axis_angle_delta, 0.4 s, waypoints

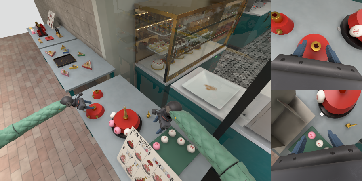R 784 -111 218, -16 33 -93, 79 61 8, 72. L 752 490 96, 66 -33 -67, -44 -90 0, 64. Base. Camera 313 -254 998, 61 39 -69, 53 -85 -1

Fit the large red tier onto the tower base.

right position: 0.1 0.0 -0.1; rotation: 0.53 -0.18 -0.83 0.6
left position: 0.8 -0.6 -3.7; rotation: -0.97 0.22 -0.09 0.6
base: 0.0 0.0 0.0
